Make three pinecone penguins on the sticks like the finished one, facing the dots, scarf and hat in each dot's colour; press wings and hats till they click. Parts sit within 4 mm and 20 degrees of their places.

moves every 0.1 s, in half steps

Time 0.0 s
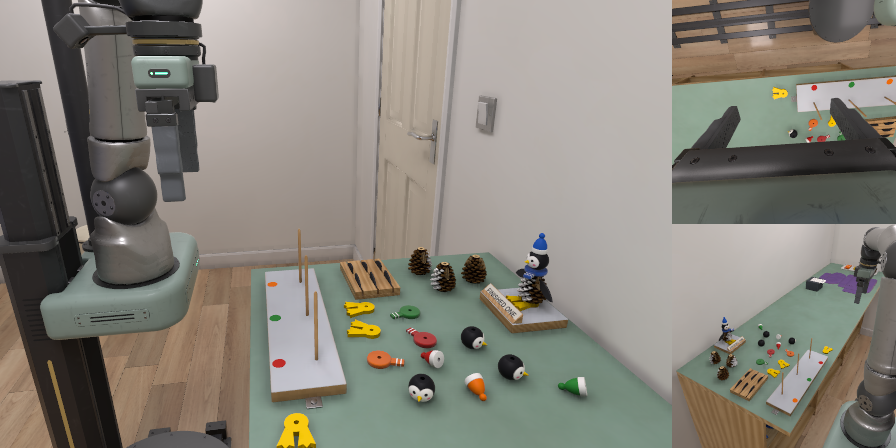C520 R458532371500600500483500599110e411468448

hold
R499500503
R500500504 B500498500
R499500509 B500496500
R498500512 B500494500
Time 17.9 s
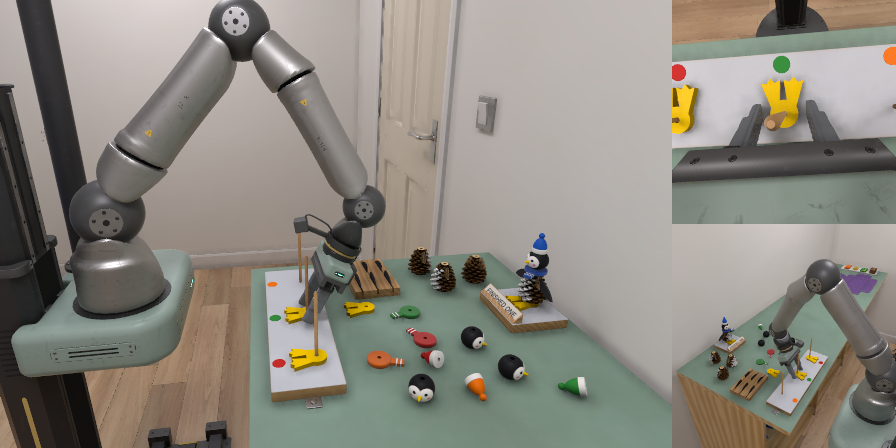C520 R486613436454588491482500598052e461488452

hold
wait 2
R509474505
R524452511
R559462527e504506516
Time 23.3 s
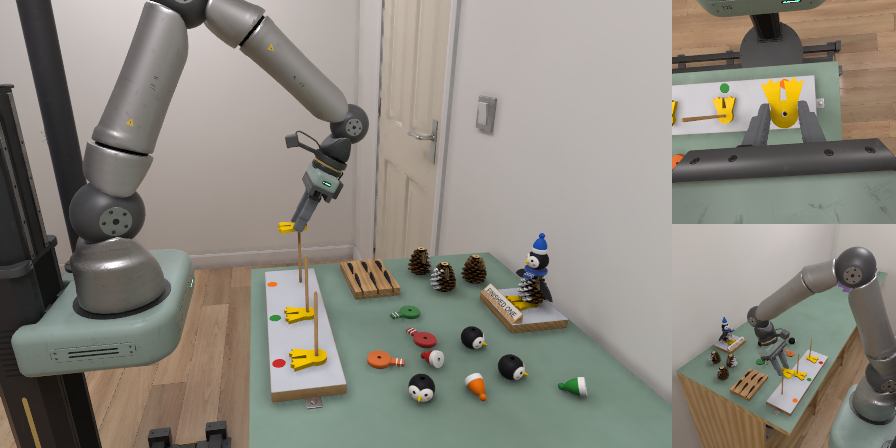C520 R480582469454588491482500598033e437476456

R500538500
R500562500
R500574500
R500574500
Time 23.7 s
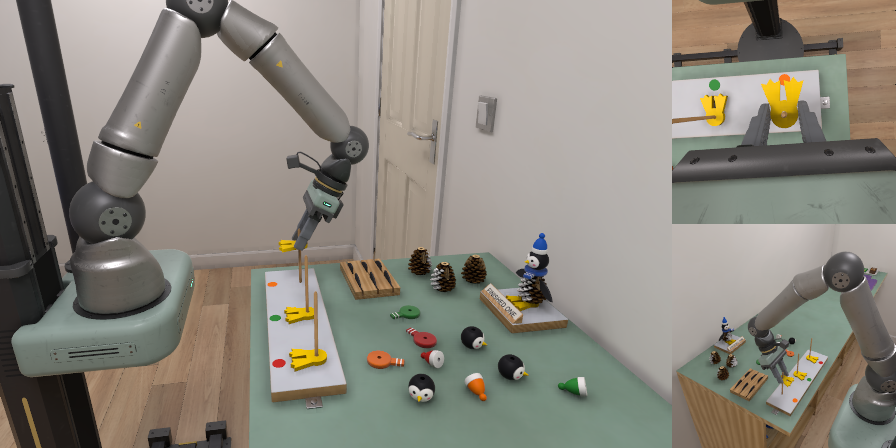C520 R480594469454588491482500598033e444480459

R501574502
R500570500
R500556500
R500540500
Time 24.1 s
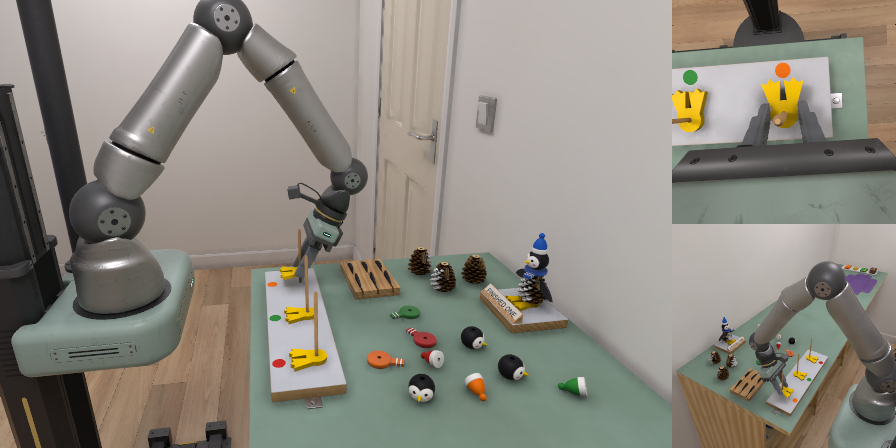C520 R480609469454588491482500598033e452486464

R500524500
R500514500
R500506500
hold
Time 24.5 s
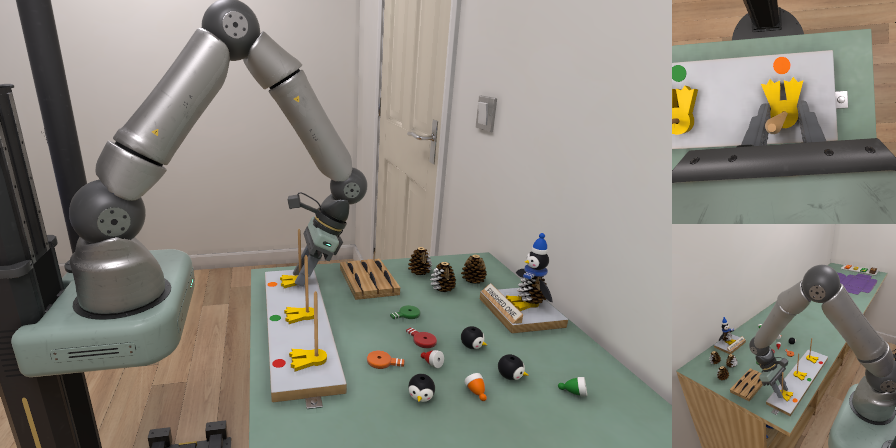C520 R480613469454588491482500598033e454488465

hold
R500500500500500500519
R500500500
hold
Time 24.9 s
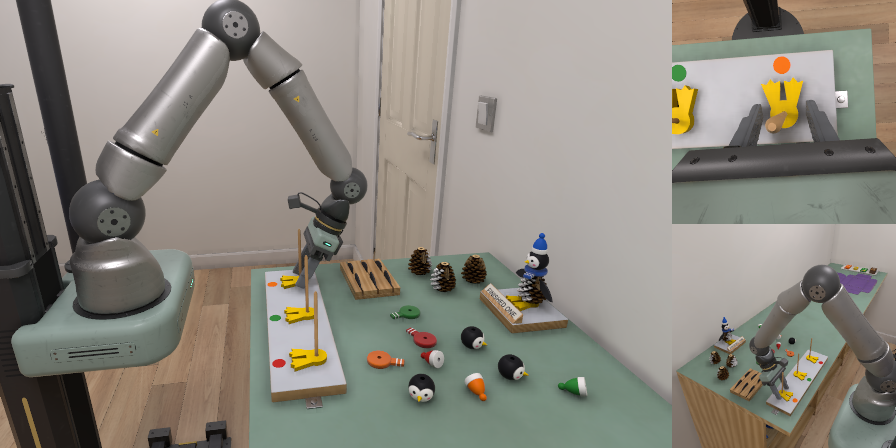C520 R480613469454588492482500598052e454488465

hold
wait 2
R512474503500500500528e488492503
R530450509500496500500
R563456521500476500500
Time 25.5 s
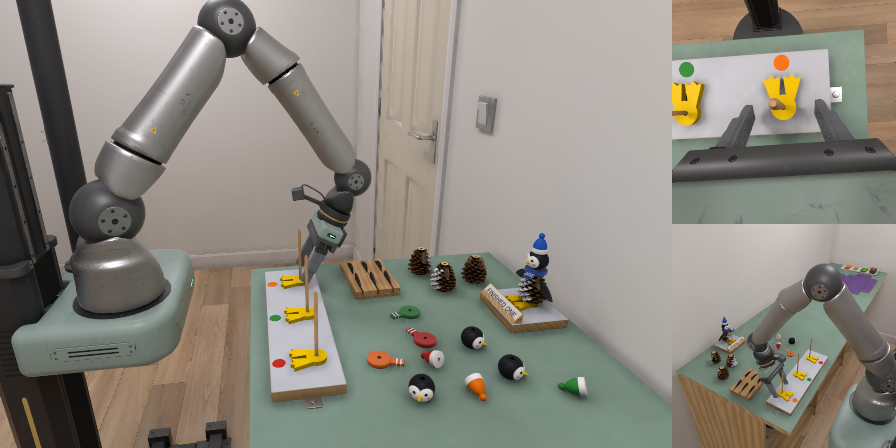C520 R483607470454588491480500598080e452486465

R597474529500454500500
R611484531500438500500
R613488530499432498500
R613490530501428497500
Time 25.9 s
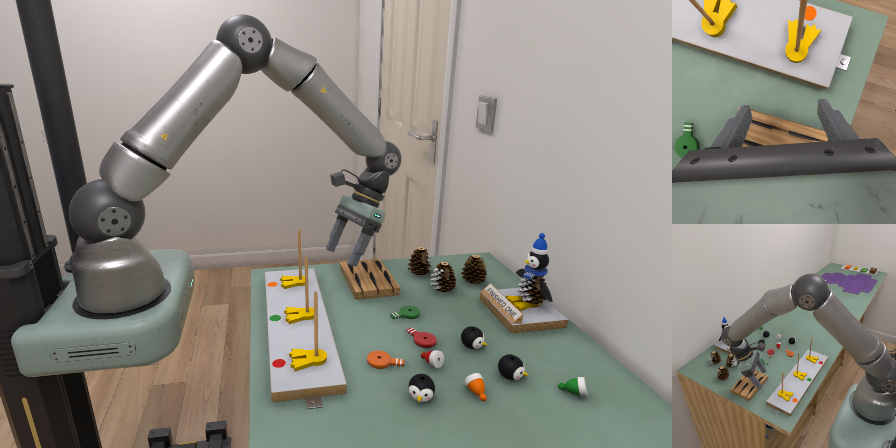C520 R506602477462589473441500581080e460495471

R614490532502428499500
R615490532502428499500
R614492534501430497500
R610490534499440498500
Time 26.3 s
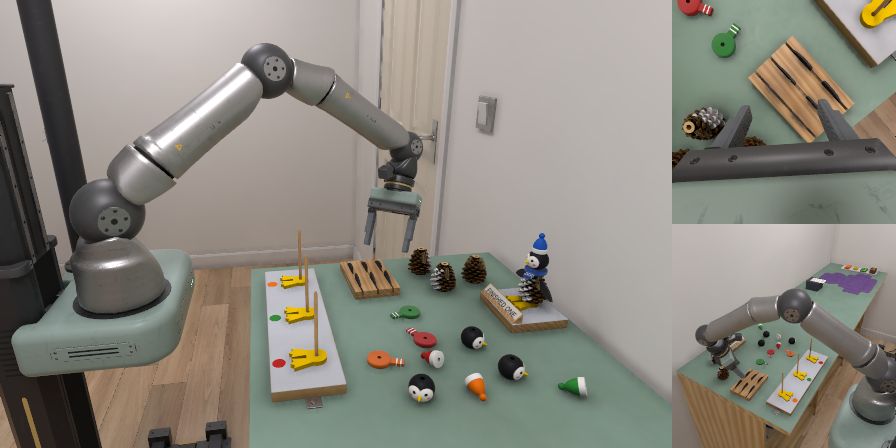C520 R532600484482589458408500539080e468507476

R603490533500452500500
R577496524502472499500
R546498515
R520498507
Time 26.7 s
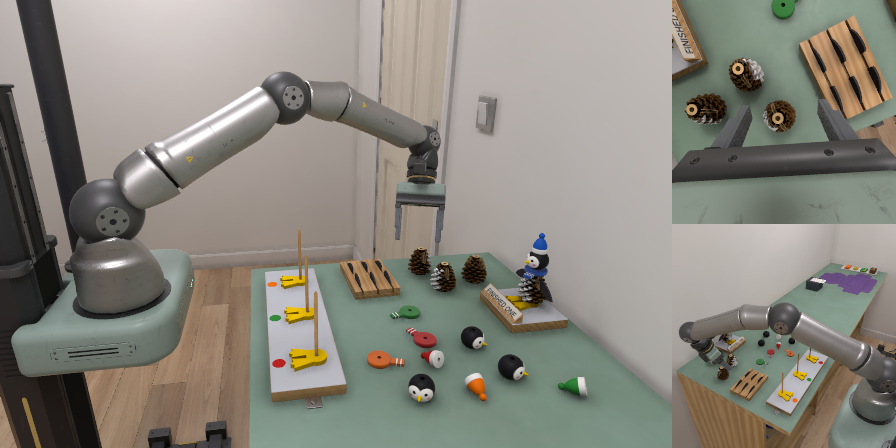C520 R549598489492589455401500517080e476519478

hold
hold
hold
R505534502
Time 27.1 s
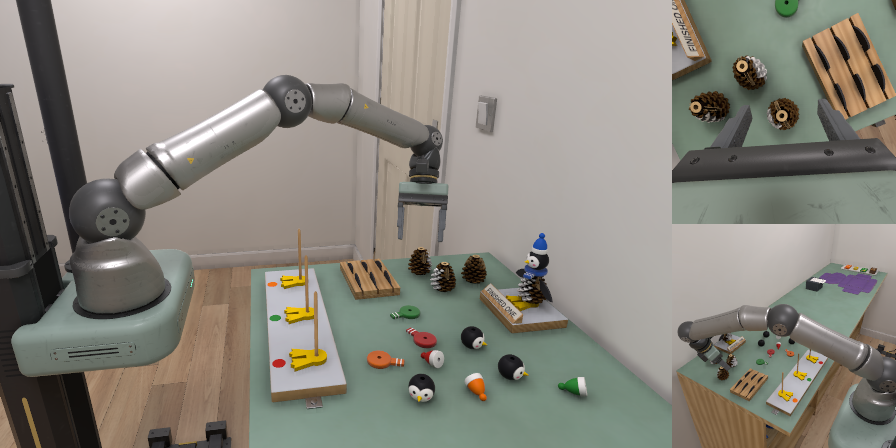C520 R549598490492589455401500517080e476519478

R508566503
R506576504
R503564501
R503548501
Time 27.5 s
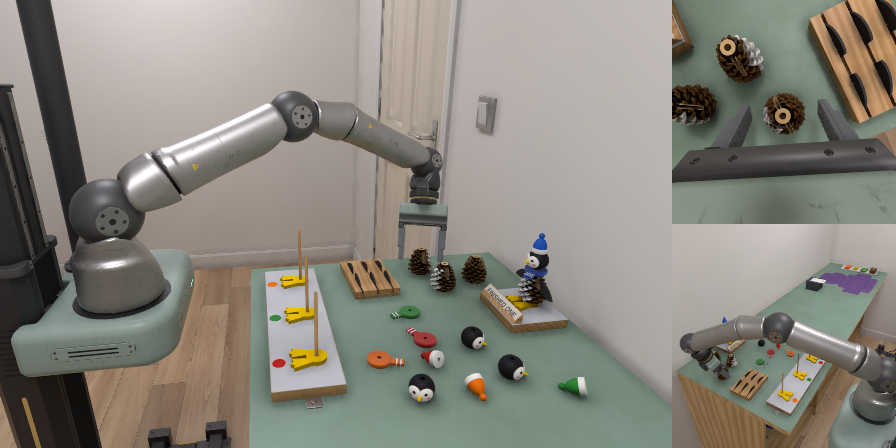C520 R550613490492589455401500517080e479528479

R500532500
R498514501
hold
hold
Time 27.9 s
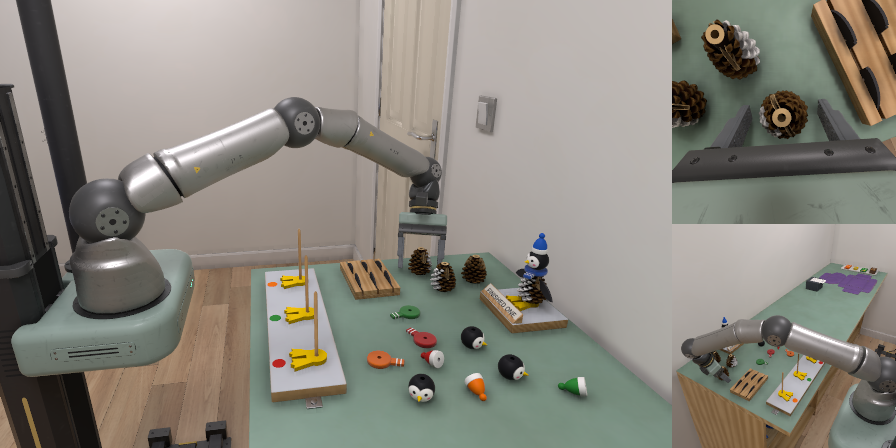C520 R551617490492589455401500517080e480530480

R500500500500500500467
hold
hold
hold
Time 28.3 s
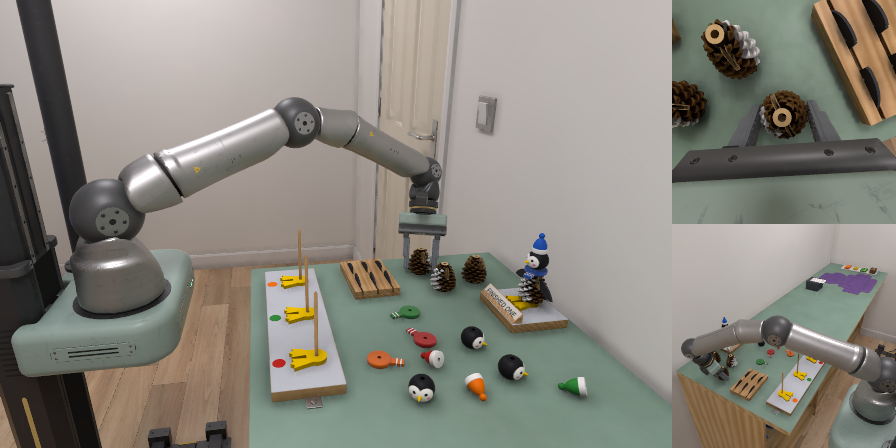C520 R551617490492589455401500517054e480530480

R499496498
R493476488500502500500
R482454473500506500500e482450493
R466448449500526500500
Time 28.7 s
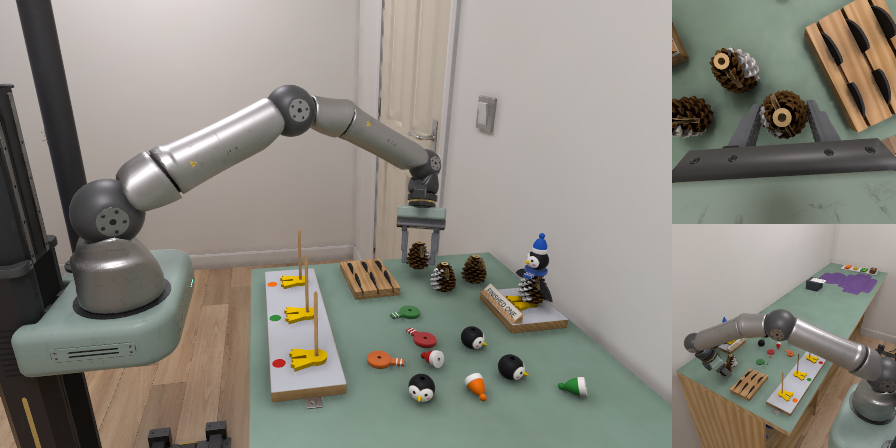C520 R547610486491589456402500522054e478524479

R450456434500546500500
R450466432500560500500
R454472443499566503500
R459476450499568503500
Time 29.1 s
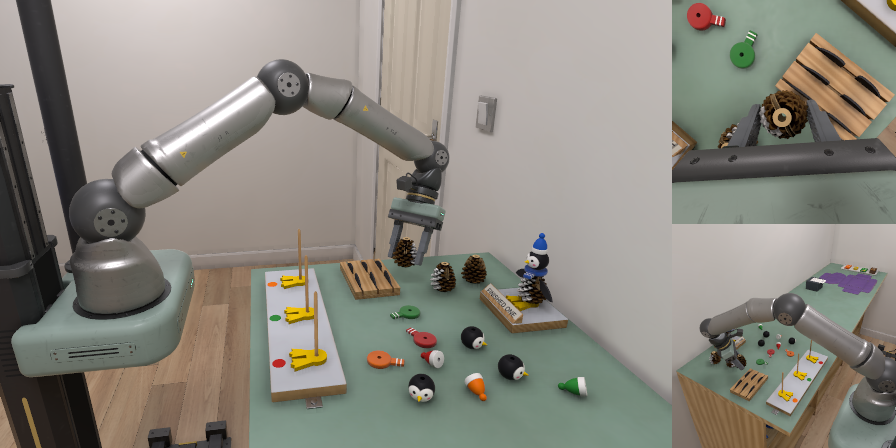C520 R538604473474589463418500558054e475512471

R460478452500566500500
R460478452500566500500
R462478451501568502500
R462478451501566502500
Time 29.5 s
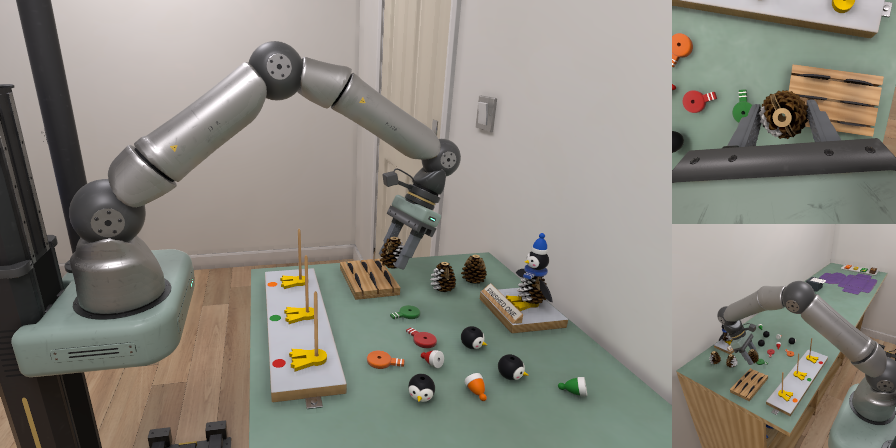C520 R528598461458589484464500593054e474505462

R463476453500566500500
R463476455500566500500
R465478452500566500500
R467478453500566500500
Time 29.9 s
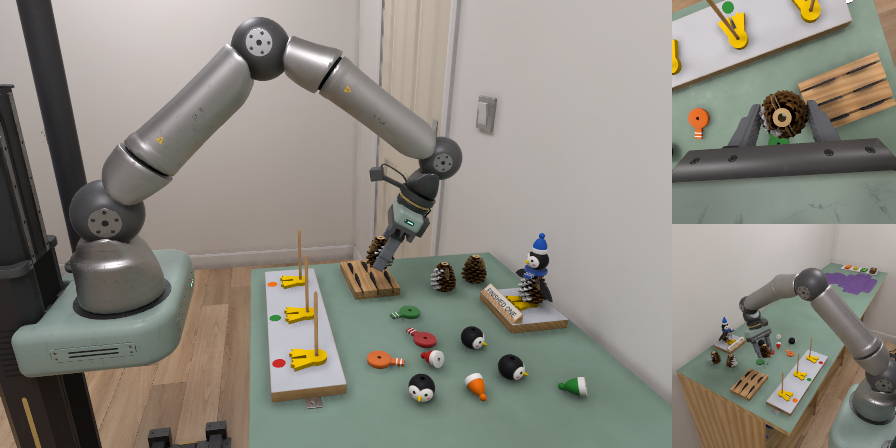C520 R520593451456589507515500599054e469496453

R467478453501566502500e472464470
R469478452501566502500
R469478452500566500500
R470478450500566500500
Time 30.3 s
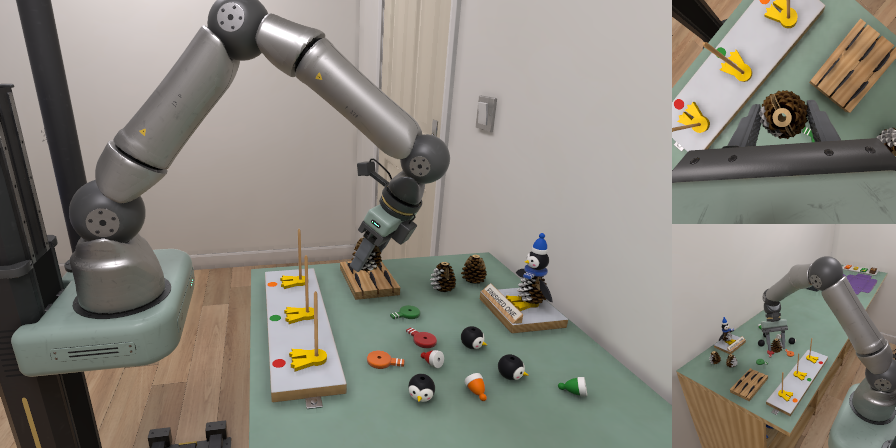C520 R513588440465589528562500578054e462488446

R471478452500566500500
R473478451500564500500
R472476449500564500500
R472478449500566500500
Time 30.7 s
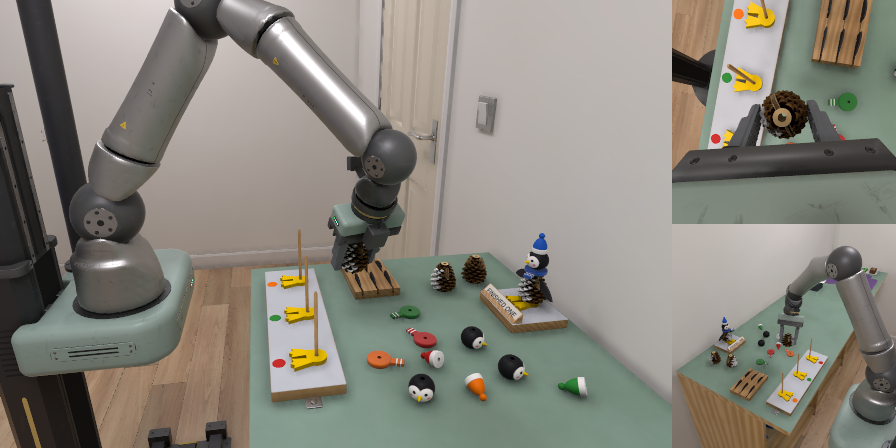C520 R507584430481589541590500543054e452480439

R471478447500566500500
R471478443498566501500
R469478437498564501500
R462482431500552500500
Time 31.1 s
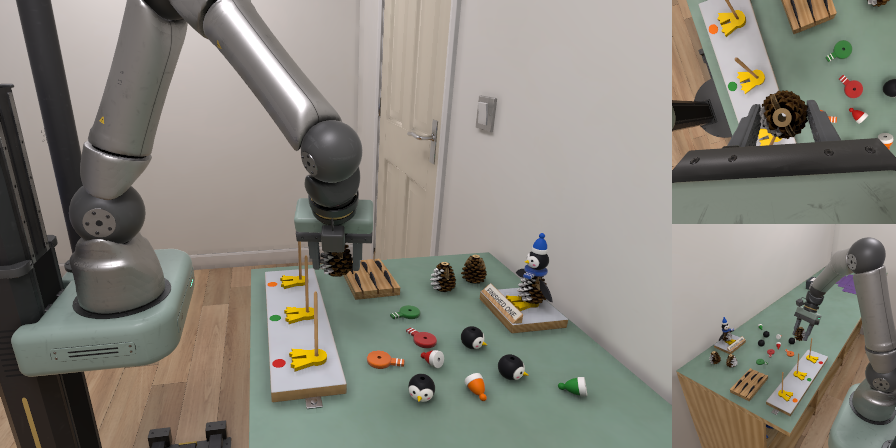C520 R499578415506589545599500488054e439473434

R458486427500536500500
R467496442500518500500
R477506466501506502500
R492512486
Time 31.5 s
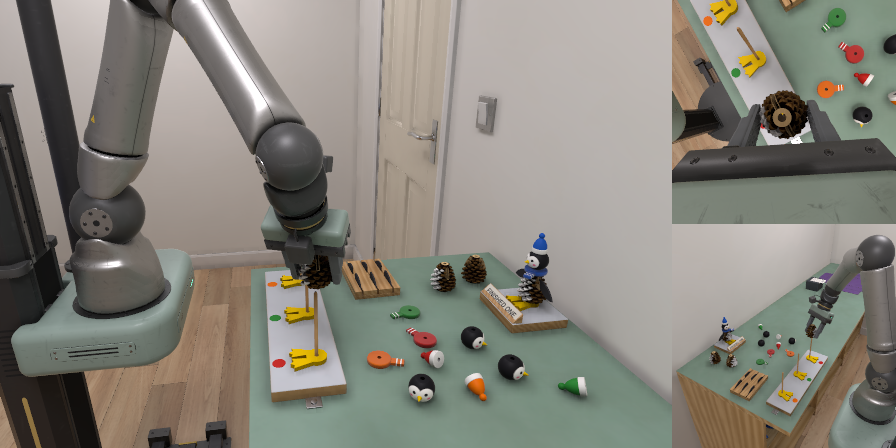C520 R493578404511589544597500475054e435472430

R498510496
R500506500
hold
hold
hold
